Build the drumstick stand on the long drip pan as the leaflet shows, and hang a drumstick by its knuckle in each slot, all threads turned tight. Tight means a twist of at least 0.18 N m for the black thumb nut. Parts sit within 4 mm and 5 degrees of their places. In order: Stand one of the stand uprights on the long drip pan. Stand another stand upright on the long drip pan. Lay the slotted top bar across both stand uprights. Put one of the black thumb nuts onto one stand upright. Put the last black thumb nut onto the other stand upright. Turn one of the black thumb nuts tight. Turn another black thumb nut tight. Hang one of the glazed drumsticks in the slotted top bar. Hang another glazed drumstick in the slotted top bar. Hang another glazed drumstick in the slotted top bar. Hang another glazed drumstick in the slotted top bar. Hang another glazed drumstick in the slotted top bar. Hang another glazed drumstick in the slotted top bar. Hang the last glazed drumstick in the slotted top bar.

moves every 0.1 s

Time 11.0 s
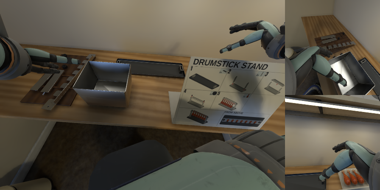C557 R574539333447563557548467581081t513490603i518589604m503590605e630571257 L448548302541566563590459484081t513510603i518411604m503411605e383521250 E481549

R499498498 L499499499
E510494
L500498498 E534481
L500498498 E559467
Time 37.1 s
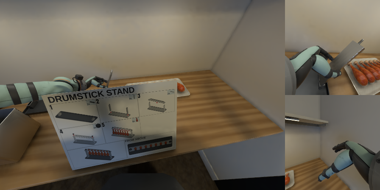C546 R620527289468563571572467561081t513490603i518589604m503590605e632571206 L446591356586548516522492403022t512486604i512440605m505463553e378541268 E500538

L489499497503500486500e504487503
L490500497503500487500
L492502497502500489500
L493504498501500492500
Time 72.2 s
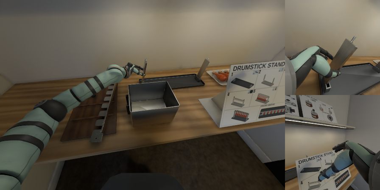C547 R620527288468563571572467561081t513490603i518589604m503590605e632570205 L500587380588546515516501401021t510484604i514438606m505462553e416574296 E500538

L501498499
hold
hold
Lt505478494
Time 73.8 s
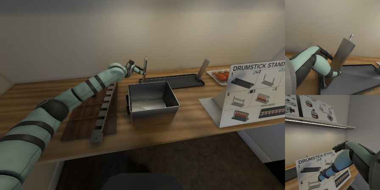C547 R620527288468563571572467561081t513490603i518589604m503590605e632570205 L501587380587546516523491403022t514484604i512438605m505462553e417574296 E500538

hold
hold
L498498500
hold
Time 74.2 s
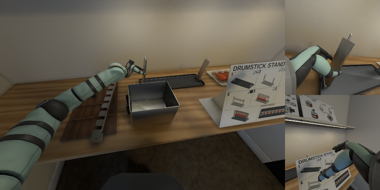C547 R620527288468563571572467561081t513490603i518589604m503590605e632570205 L501587380587546516523492403022t515484604i512438605m505462553e417574296 E500538

L498499501
hold
L499500499t501478495
L499501498
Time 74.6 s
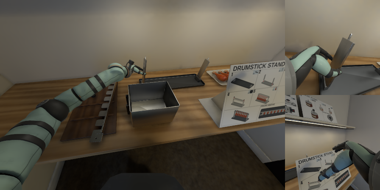C547 R620527288468563571572467561081t513490603i518589604m503590605e632570205 L500587381588546516523492403022t515485604i512438605m505462553e417574296 E500538

L499502498
hold
L499501499t499477494i503521494
hold
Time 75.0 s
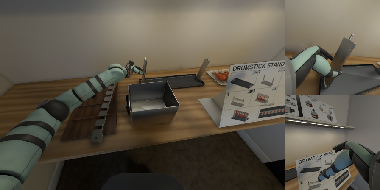C547 R620527289468563571572467561081t513490603i518589604m503590605e632570206 L500588381588545517523492403022t515485605i512439605m505462553e417575296 E500538

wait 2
L498499500
L498499500499502500500
L498499501500503500500
L498499502500504500500
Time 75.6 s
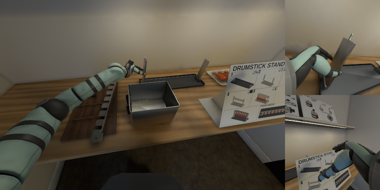C547 R620527289468563571572467561081t513490603i518589604m503590605e632570206 L500587381588545515521491403022t514485604i512439605m505462553e417574297 E500538

L498500502500504500500
hold
L498499500t497477494
hold
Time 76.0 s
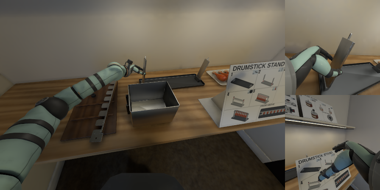C547 R620527289468563571572467561081t513490603i518589604m503590605e632570206 L500587382589545511517491402022t515485605i512439605m505462553e418572297 E500538

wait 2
L499499499
L499497499
L500496499501501502500
L501495499501501504500
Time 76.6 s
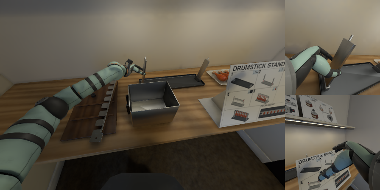C547 R620527289468563571572467561081t513490603i518589604m503590605e632570205 L500587382588546511516492402022t511485604i512439605m505462553e418572297 E500538

L504496498502501508500
L507497497504501511500
L509497497504501512500
L508498497503502512500
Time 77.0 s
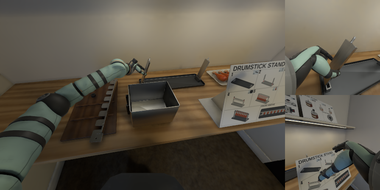C547 R620527288469563571572467561081t513490603i518589604m503590605e632570205 L503587381580559512515498401022t509485604i512438605m505462553e421568299 E500538

L507498498503501510500
L504498498502501507500
L502498498501501504500
Lt504478495
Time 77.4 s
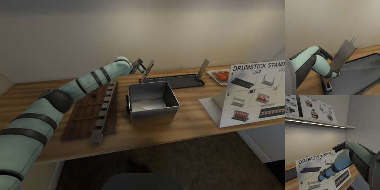C547 R620527288468563571572467561081t513490603i518589604m503590605e631570205 L505587381573567512514503401022t509485604i512438605m505462553e423566300 E500538

hold
hold
Lt504479495i503520495
L500497499t504480495i503519495
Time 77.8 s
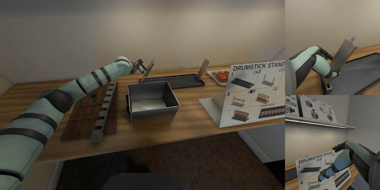C547 R620527288468563571572467561081t513490603i518589604m503590605e632570205 L505587381573567512513503401022t510485604i512439605m505462553e424566300 E500538

L500497498t503481496i503518496
L500497497
L501497497t502482496i502517496
hold
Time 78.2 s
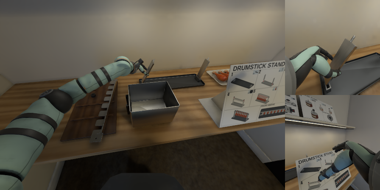C547 R620527288468563571572467561081t513490603i518589604m503590605e632570205 L506587381573567512513503401022t511485604i513438605m505462553e424566300 E500538

hold
L500498498t503483497
hold
hold
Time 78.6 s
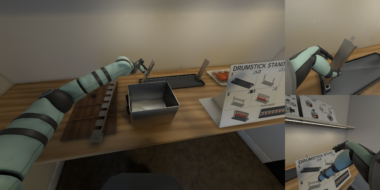C547 R620527288468563571572467561081t513490603i518589604m503590605e632570205 L507587380573567512513503401022t512485604i513438605m505462553e424566300 E500538

hold
L499497499500499500500
L498498499499499500500
L498498499498499500500
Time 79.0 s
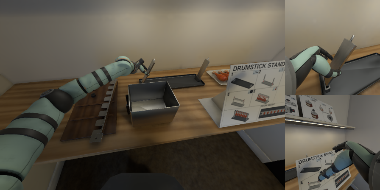C547 R620527288468563571572467561081t513490603i518589604m503590605e632570205 L507587380573567512514502401022t512485604i513438605m505462553e424566300 E500538

L498498499497498500500
L499498498497497499500
L499499498497498499500
L498500499
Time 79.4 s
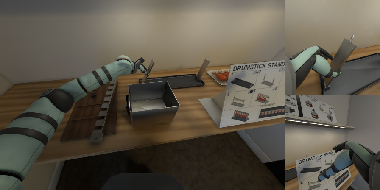C547 R620527288468563571572467561081t513490603i518589604m503590605e632570205 L506587380573567511517497402022t512485604i513438605m505462553e425565301 E500538

L498500499499499500500e501497500
L499501499500499499500
L499501499501500498500
L497501498501500496500
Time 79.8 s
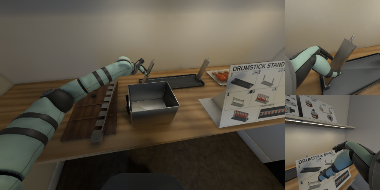C547 R620527289468563571572467561081t513490603i518589604m503590605e631570205 L506589381574566511518497402022t512485604i513438605m505462553e425566301 E500538

L495499498501500494500
L494499498501500493500
L494499498501500492500
L495499498501500494500
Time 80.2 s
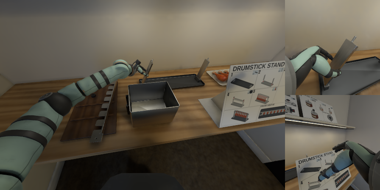C547 R620527289468563571572467561081t513490603i518589604m503590605e632570205 L505589380580558512518497402022t512485604i513438605m505462553e421569299 E500538

L496499498
L498499498500500499500
L499499499
hold
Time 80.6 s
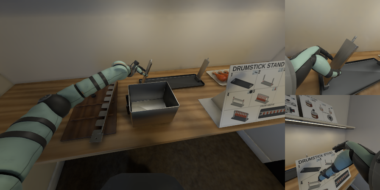C547 R620527289468563571572467561081t513490603i518589604m503590605e631570206 L504589380582556513518497402022t513485605i513438605m505462553e420570299 E500538

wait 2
L499498499
L499497499
L500496499
L500497499
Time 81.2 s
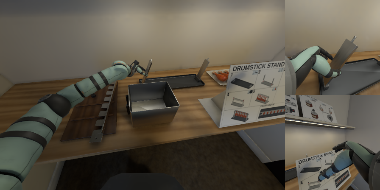C547 R620527289468563571572467561081t513490603i518589604m503590605e632570205 L504588380582556513518497402022t512485605i513438605m505462553e421570299 E500538

L501498500
hold
L500499499
L500500499
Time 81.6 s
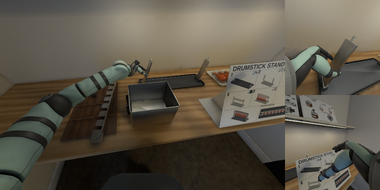C547 R620527289468563571572467561081t513490603i518589604m503590605e631570205 L505589381582556513518496402022t512485605i513438605m505462553e421570299 E500538

L500500499
hold
hold
hold
L498498498501500499500
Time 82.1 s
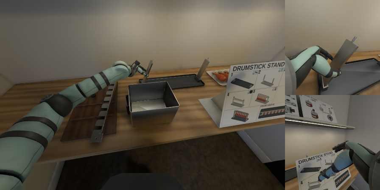C547 R620527289468563571572467561081t513490603i518589604m503590605e632570205 L505589381582556513518497402022t512485605i513438605m505462553e422570299 E500538

L496499498501500497500
L494499498502501494500t503482496i502516496
L493499498503501492500
L492500498503500490500
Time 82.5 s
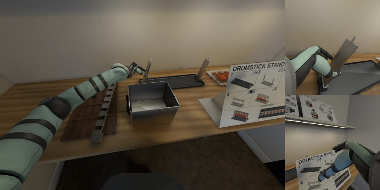C547 R620527289468563571572467561081t513490603i518589604m503590605e631570205 L503589381586550514517498401022t513485605i513438605m505462553e419573297 E500538

L491501497502500489500
L491502497502500490500
L492503497502500491500
L493504498501500491500
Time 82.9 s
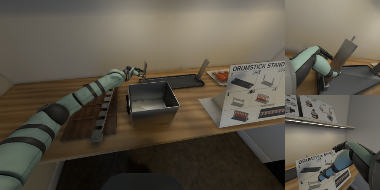C547 R620527289468563571572467561081t513490603i518589604m503590605e632570205 L500590380592536515517499401022t513485604i513438605m505462553e416579294 E500538

L494504498501500492500
L495506498501500495500
L496506498500500497500
L498506498
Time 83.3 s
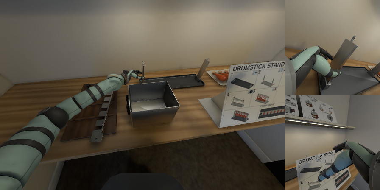C547 R620527289468563571572467561081t513490603i518589604m503590605e632570205 L499593380595528515516498401022t513485604i513438605m505462553e415581292 E500538

L499506498
L499503498
hold
hold
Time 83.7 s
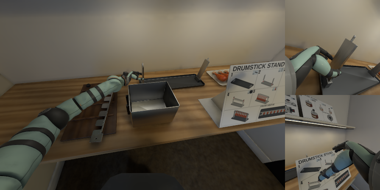C547 R620527289468563571572467561081t513490603i518589604m503590605e632570205 L498595380595528515516498401022t513485604i513438605m505462553e415582292 E500538

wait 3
L500499498
hold
hold
Lt501487498i501513498
Lt500496499i500504499
Lt500501500i500499500
Lt500501500i500499500
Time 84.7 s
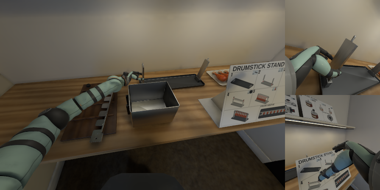C547 R620527289468563571572467561081t513490603i518589604m503590605e632570206 L499595380595528515516498401024t513486604i513436605m505462553e415582292 E500538

Lt500502500i500499500
Lt500502500i500498500
Lt500506500i500494500m500500501
Lt500506500i500493500m500501505
Lm500500505
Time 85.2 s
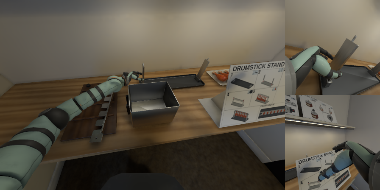C547 R620527289468563571572467561081t513490603i518589604m503590605e632570206 L499596380595528515516498401031t513491605i513431606m505463554e415582292 E500538

Lm500500505
Lm500500505
hold
Lm500500503
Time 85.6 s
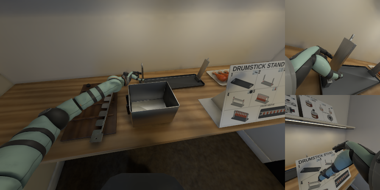C547 R620527289468563571572467561081t513490603i518589604m503590605e632570206 L499595380595528515516498401035t513493604i513428606m505463561e415582292 E500538

hold
Lm500500501
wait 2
L494497498
L488496497
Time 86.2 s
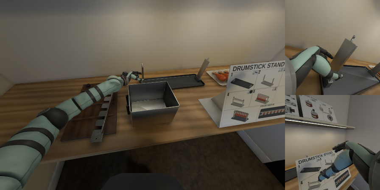C547 R620527289468563571572467561081t513490603i518589604m503590605e631570205 L497595380595528515516498401035t513493604i513428606m505463562e414582292 E500538

L480493496
L474487495
L474474494e475475497
L478464493501501500500t500503500i500497500e476471498
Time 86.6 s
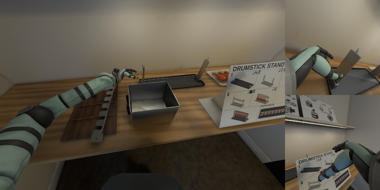C547 R620527289468563571572467561081t513490603i518589604m503590605e632570206 L487587378595528516517498401035t513493604i513428606m505463562e405576290 E500538

L482463489503503502500t500506500i500494500
L485468483506506505500
L486476476509508507500
L487484470511510509500
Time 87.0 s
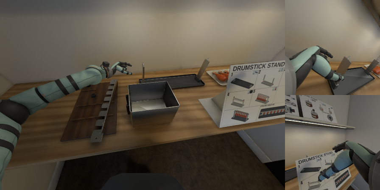C547 R620527289468563571572467561081t513490603i518589604m503590605e632570205 L480576370593535510507510401043t513499604i513422606m505463562e395564287 E500538

L488488467511511510500
L489488467512512510500
L489489467512512511500
L489489467512512511500
